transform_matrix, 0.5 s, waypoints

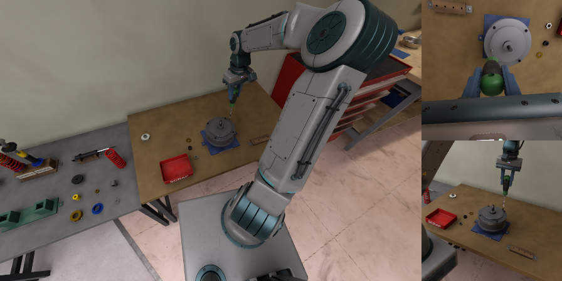R 540 -93 305, 0 1 -100, -33 94 1, 31. Base. Head -12 55. Camera -7 135 796, 55 -12 -82, -22 -98 0
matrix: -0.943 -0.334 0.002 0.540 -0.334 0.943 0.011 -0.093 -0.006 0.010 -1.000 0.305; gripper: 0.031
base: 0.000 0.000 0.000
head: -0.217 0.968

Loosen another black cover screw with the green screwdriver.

matrix: -0.722 0.691 -0.006 0.513 0.691 0.722 0.016 -0.100 0.015 0.007 -1.000 0.302; gripper: 0.021
head: -0.216 0.968
